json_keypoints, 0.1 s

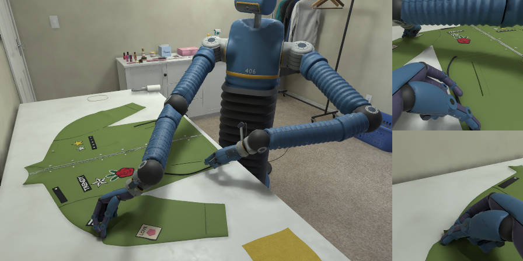R 1145 -277 13, 71 3 -70, 4 -100 -1, 0, tips 19 34 145, 16 50 138, 7 37 67, -10 36 58. L 665 -48 32, -44 -51 -74, -76 65 0, 31, tips 16 -8 144, 15 -74 142, 6 -34 79, -8 -31 70. Camera 1633 191 682, -85 -28 -45, -32 95 1
{"right": {"points": [1059.7, -280.1, 96.9, 1144.6, -266.6, 12.6, 1145.3, -286.5, 12.5], "thumb": [19.2, 33.9, 144.7], "index": [15.9, 50.3, 138.1], "middle": [6.6, 37.2, 66.8], "ring": [-9.5, 35.6, 57.7]}, "left": {"points": [717.6, 13.1, 120.6, 645.7, -31.2, 31.6, 684.2, -64.3, 31.5], "thumb": [15.9, -8.1, 144.2], "index": [15.0, -73.6, 142.3], "middle": [6.0, -34.1, 79.2], "ring": [-8.4, -31.4, 70.1]}}

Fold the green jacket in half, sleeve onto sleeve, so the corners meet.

{"right": {"points": [1059.7, -280.5, 92.3, 1144.3, -267.3, 7.5, 1145.0, -287.3, 7.5], "thumb": [19.2, 78.5, 132.9], "index": [20.8, 18.1, 119.7], "middle": [6.7, 37.4, 65.7], "ring": [-9.5, 35.6, 57.6]}, "left": {"points": [711.6, 6.4, 118.3, 641.1, -39.0, 28.7, 680.3, -71.5, 28.8], "thumb": [15.0, -8.5, 144.3], "index": [14.5, -74.0, 142.5], "middle": [6.1, -33.9, 80.5], "ring": [-8.5, -31.3, 70.1]}}
